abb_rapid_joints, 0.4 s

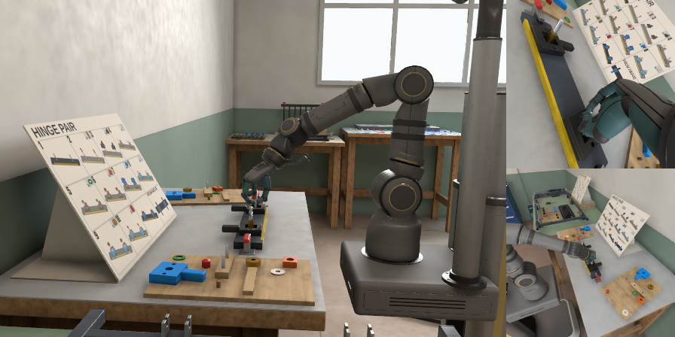R joints -4 -13 -18 132 40 36 -73, 411 -7 39, 7 0 -100, 86 50 6, 0, tips 15 29 90, 16 43 92, 5 38 54. Torso joints 402. Base. Camera 336 1143 327, 7 -98 -17, -100 -7 2
MoveAbsJ [-4.0,-13.1,-18.0,132.2,39.9,35.6,-73.4], vmax, fine, tool0;
g_MoveTo 0.0;
Set_thumb [14.7,28.9,90.2];
Set_index [16.4,43.2,91.5];
Set_middle [5.3,37.5,54.4];
Set_torso [401.8];
Set_base [0.0,0.0,0.0];

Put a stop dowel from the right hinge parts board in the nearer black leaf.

MoveAbsJ [-4.7,-12.0,-19.0,133.3,42.3,34.2,-76.3], vmax, fine, tool0;
g_MoveTo 0.4;
Set_thumb [14.5,31.7,88.8];
Set_index [16.6,40.0,89.7];
Set_middle [5.2,37.0,55.0];
